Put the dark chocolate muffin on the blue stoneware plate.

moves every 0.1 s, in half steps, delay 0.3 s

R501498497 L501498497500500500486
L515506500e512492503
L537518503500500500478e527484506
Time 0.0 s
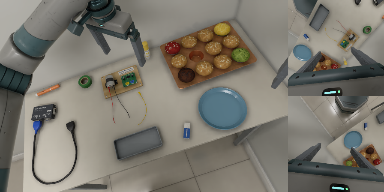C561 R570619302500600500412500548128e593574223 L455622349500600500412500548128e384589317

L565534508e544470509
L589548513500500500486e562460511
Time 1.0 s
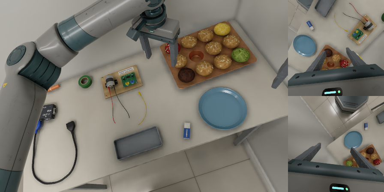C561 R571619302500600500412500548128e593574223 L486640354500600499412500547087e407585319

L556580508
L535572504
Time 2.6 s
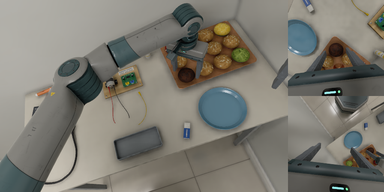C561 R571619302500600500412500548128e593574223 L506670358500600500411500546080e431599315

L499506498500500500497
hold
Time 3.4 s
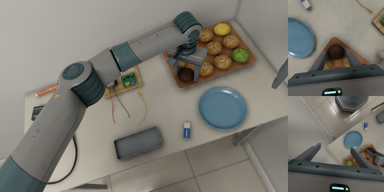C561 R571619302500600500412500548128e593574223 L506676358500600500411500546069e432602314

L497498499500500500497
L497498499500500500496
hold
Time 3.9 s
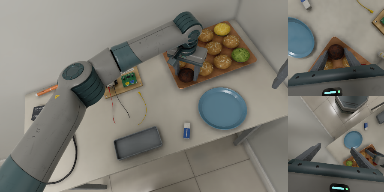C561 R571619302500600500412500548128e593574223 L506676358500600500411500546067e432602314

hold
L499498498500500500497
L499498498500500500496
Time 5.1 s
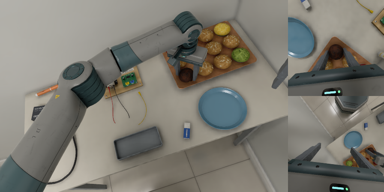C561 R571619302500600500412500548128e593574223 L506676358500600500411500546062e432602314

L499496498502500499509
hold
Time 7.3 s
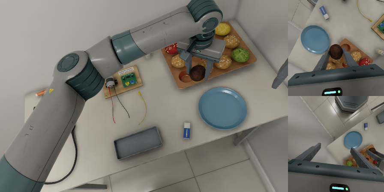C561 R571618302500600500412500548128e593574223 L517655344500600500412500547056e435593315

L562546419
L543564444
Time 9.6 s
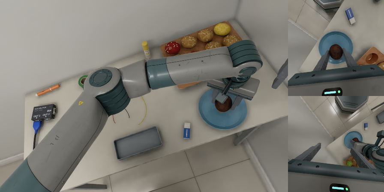C561 R571619302500600500412500548128e593574223 L535671321500600500412500547056e451603307

hold
hold
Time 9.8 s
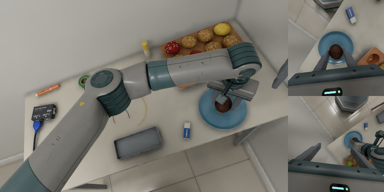C561 R571619302500600500412500548128e593574223 L535673322500600500412500547056e451604307

hold
hold
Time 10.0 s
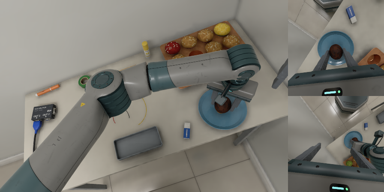C561 R571619302500600500412500548128e593574223 L535674322500600500412500547056e451605307

L497500499500500500536
hold
hold
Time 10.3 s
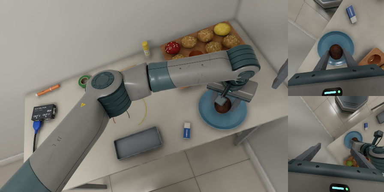C561 R571619302500600500412500548128e593574223 L535675322500600500412500547056e451605307

hold
L498494496499500498536
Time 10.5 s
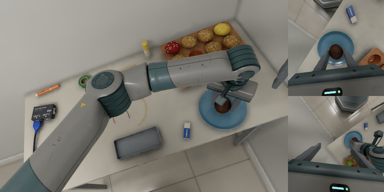C561 R571619302500600500412500548128e593574223 L535675322500600500412500547061e451605307

L498476496
L497454499
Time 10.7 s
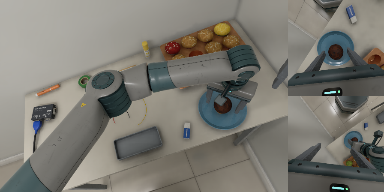C561 R571619302500600500412500548128e593574223 L535675322500600500412500547092e451605307

L497424499e508456507
L497404499
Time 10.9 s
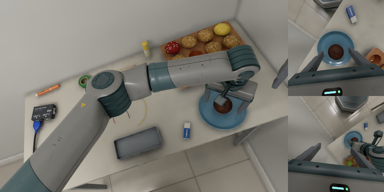C561 R571619302500600500412500548128e593574223 L535675322500600500412500547122e451605307

L497390499
L497386499
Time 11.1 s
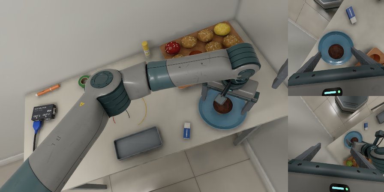C561 R571619302500600500412500548128e593574223 L535672322501600499412501547128e451604307

L497396499
L497412499
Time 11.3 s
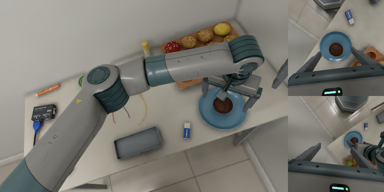C561 R571619302500600500412500548128e593574223 L535665322501600500412501547128e450599308

L497444497
hold
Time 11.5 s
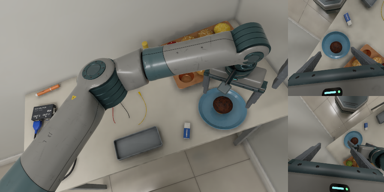C561 R571619302500600500412500548128e593574223 L535655322501600500412501547128e450594309

L497490499
hold
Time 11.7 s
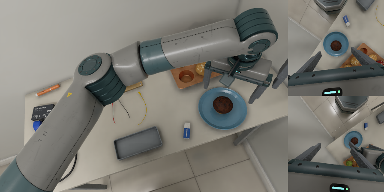C561 R571619302500600500412500548128e593574223 L535647322501600500412501547128e451590309

hold
hold
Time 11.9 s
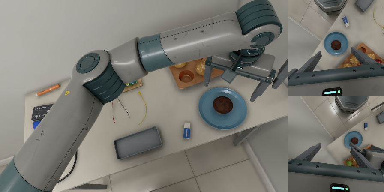C561 R571619302500600500412500548128e593574223 L535644321501600499412501547128e451588309

hold
hold
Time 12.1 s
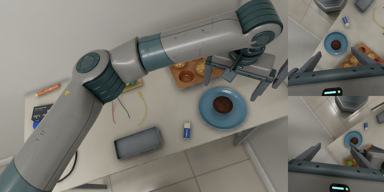C561 R571619302500600500412500548128e593574223 L535644322500600499412501547128e451588309

hold
hold
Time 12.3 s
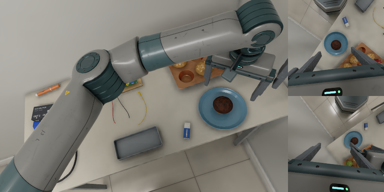C561 R571619302500600500412500548128e593574223 L535644322500600499412501547128e451588309

hold
hold
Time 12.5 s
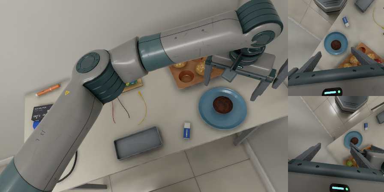C561 R571619302500600500412500548128e593574223 L535644322500600499412501547128e451588309

hold
hold
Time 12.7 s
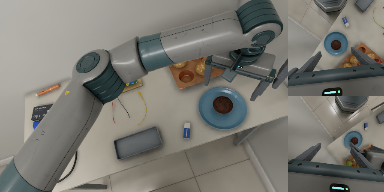C561 R571619302500600500412500548128e593574223 L535644322500600499412501547128e451588309

done
